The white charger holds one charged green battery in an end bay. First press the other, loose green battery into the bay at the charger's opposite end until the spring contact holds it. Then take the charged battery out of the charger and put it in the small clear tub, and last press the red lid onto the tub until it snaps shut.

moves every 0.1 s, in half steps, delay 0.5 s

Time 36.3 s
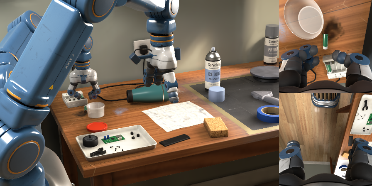C520 R510602541500600500466500594115t500428616i515570617m485570617e471529476 L439662686499600500401499488028t500525607i515475609m485475609e406579623

L482508495t500499500i500501500m500501500
L480502495t500501501m500500501
L478500496t500503502
L477500494
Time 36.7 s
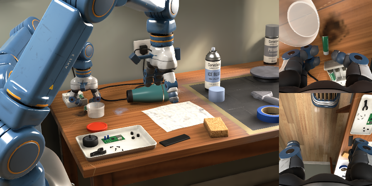C520 R510602541500600500466500594115t500428616i515570617m485570617e471529476 L440669686499600500400499491024t500524607i515477609m485477609e406583624

L477500494i500499501
L479500491
L481500489
L485498491
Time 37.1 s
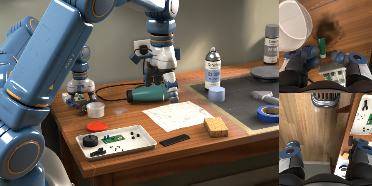C520 R510602541500600500466500594115t500428616i515570617m485570617e471529476 L435670685499600500400499491022t500523607i515478609m485478609e403582624

L487498491
L489500491
L494500494
hold
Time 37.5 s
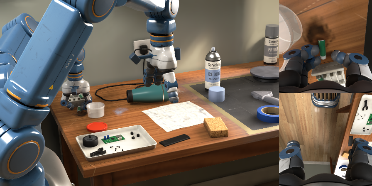C520 R510602541500600500466500594115t500428616i515570617m485570617e471529476 L431671684499600500400499491024t500524607i515478609m485478609e400579623

hold
hold
L500502498
L500504498
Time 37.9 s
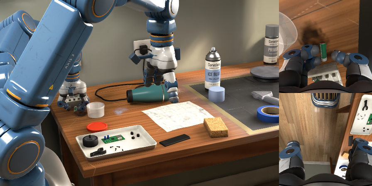C520 R510602541500600500466500594115t500428616i515570617m485570617e471529476 L428671682499600500400499491024t500524607i515478609m485478609e398577623

L498506498
L498508498
L500508498
L500506500
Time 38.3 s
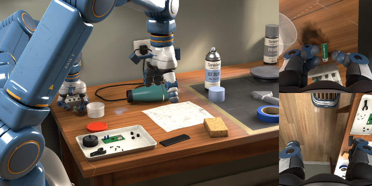C520 R510602541500600500466500594115t500428616i515570617m485570617e471529476 L428671682499600500400499491024t500524607i515478609m485478609e398577623

Lt500500501
L502506500
hold
hold
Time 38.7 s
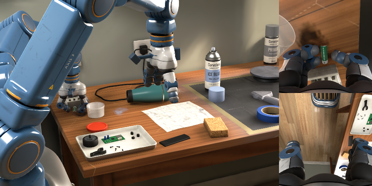C520 R510602541500600500466500594115t500428616i515570617m485570617e471529476 L428672682499600500400499490024t500524607i515478609m485478609e398578623

Lt500496501i500505500m500505500
hold
Li500505500
Lt500496501i500505500m500505500
Lt500496501i500505500m500505500
Lt500496501i500506500m500505500
Lt500496500i500507502m500506502
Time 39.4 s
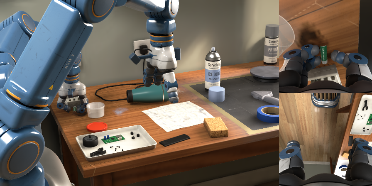C520 R510602540500600500466500594115t500428616i515570617m485570617e471529476 L428672682499600500400499490019t500521607i515480610m485480609e398578623

Lt500498499i500502498m500502498
Lt500493494i500506494m500506494
Lt500488489i500509490m500509490
Lt500487489i500511490m500510491
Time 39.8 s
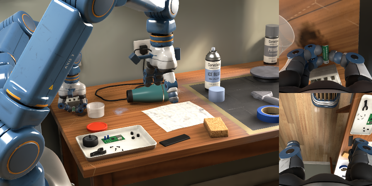C520 R510602540500600500466500594115t500428616i515570617m485570617e471529476 L428672682499600500400499490010t500517608i515485610m485485610e398578623

Lt500488491i500511492m500510493
Li500510493
hold
hold
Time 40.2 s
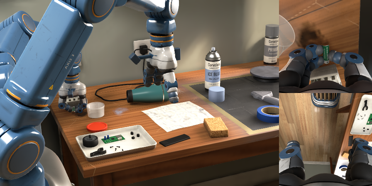C520 R510602541500600500466500594115t500428616i515570617m485570617e471529476 L428672682499600500400499490007t500516606i515487609m485486609e398578623

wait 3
L502500498
L502498498
L500494500
L500486500
L500476502
L498470504500498498500
L497462508500496498500
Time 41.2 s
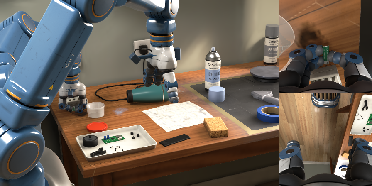C520 R510602541500600500466500594115t500428616i515570617m485570617e471529476 L428672682499600500400499490006t500515606i515487609m485486608e398578623

L491456517500494498500e490490497
L484462535502488496500e490508503
L480476552502482494500
L478484564504478494500
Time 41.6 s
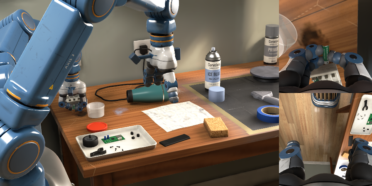C520 R510602541500600500466500594115t500428616i515570617m485570617e471529476 L428669682500600500400500490006t500515606i515487609m485486609e398575622

L477488568504476494500
L478490556504480496500
L483494539504486498500
L491496521502492498500
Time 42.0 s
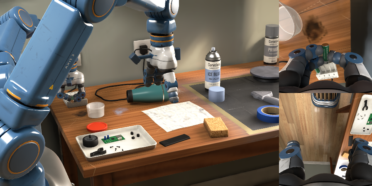C520 R510602541500600500466500594115t500428616i515570617m485570617e471529476 L426660688502600501401502483006t500515606i515487609m485486609e396577623

hold
hold
hold
hold
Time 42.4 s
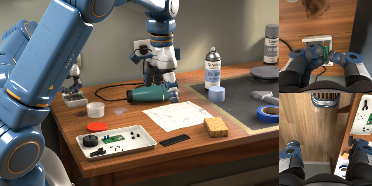C520 R510602541500600500466500594115t500428616i515570617m485570617e471529476 L421658701506600504406507468006t500515606i515487609m485486609e401590625

hold
hold
L500506500500500498500
L500514500500502496500
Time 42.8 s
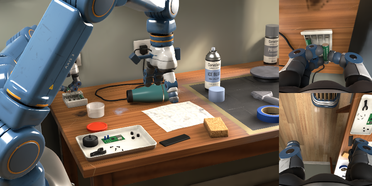C520 R510602541500600500466500594115t500428616i515570617m485570617e471529476 L421658702507600504406508466006t500515606i515487609m485486609e402591625

L498522500500502494500
L498524500500500494500
L498518500500500496500
L500508500
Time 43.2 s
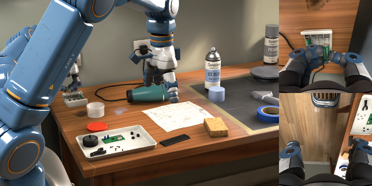C520 R510602541500600500466500594115t500428616i515570617m485570617e471529476 L421658703507600504406508466006t500515606i515487609m485486609e402592625

L500502498500500498500
hold
hold
hold
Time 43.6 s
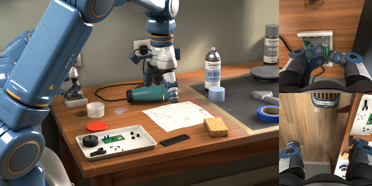C520 R510602541500600500466500594115t500428616i515570617m485570617e471529476 L420663703511599504407512466006t500515606i515487609m485486609e401595626

hold
hold
hold
L500502500
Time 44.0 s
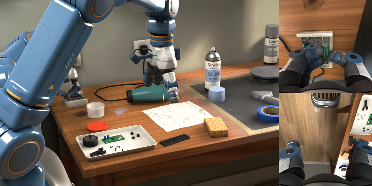C520 R510602541500600500466500594115t500428616i515570617m485570617e471529476 L421663702512599503407512466006t500515606i515487609m485486609e400595626

L500506500
L500508500500498500500
L498508500
L498506500
L498506502
L500506502
L500506500
L500508500
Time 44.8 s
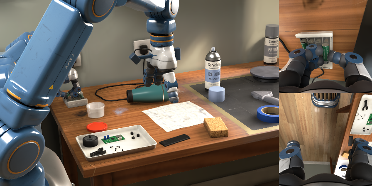C520 R510602541500600500466500594115t500428616i515570617m485570617e471529476 L421665703512599504407512465006t500515606i515487609m485486609e401597626

L500510500
L500510500
L500510500
hold
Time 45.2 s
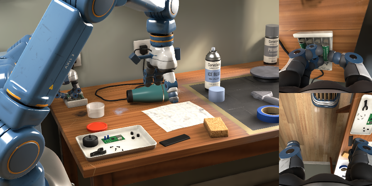C520 R510602541500600500466500594115t500428616i515570617m485570617e471529476 L420666703512599504407512465006t500515606i515487609m485486609e402599626

L500510500500500500500
hold
hold
Lt500492494i500508495m499508494
